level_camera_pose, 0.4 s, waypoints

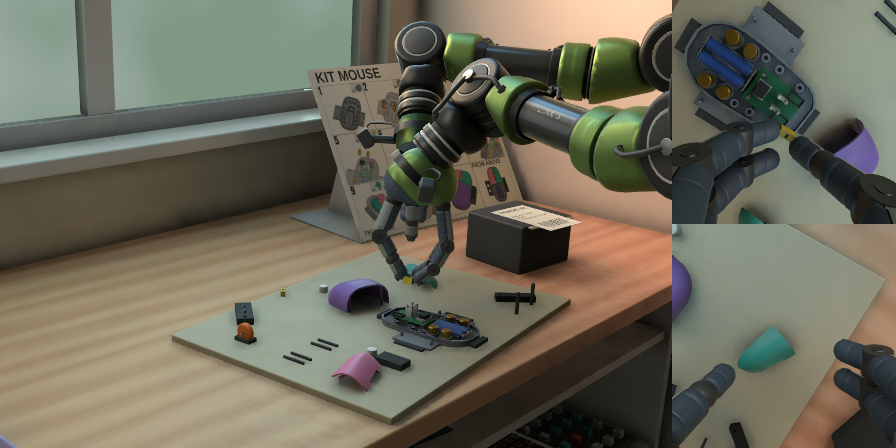R 120 365 1256, 0 100 0, 11 0 99, 71, tips 0 -44 146, 12 43 146, -12 43 147. L 106 385 1101, -7 99 -9, -99 -6 11, 6, tips 0 12 145, 12 -12 147, -12 -10 146. Base. Camera 457, 1 29 96, 100 -3 0
R530591564500600500511500599071t500500500i500500500m500500500 L527596525493599491401494511006t500500500i500500500m500500500 B500500500

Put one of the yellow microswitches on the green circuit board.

L528603525492599490402494518003t500498500i500503499
